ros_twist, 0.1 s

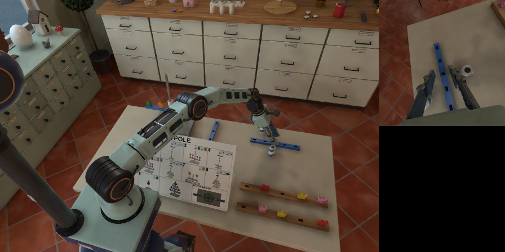R 619 -481 57, 0 -52 -86, -100 0 0, 43. Base. Camera -293 -397 1065, 64 25 -72, 29 -95 -8

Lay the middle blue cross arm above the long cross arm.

twist: {linear: {x: -0.002, y: -0.002, z: -0.022}, angular: {x: 0.00, y: 0.00, z: 0.00}}
gripper: {position: 0.043}
cmd_vel: {linear: {x: 0.000, y: 0.000}, angular: {z: 0.00}}
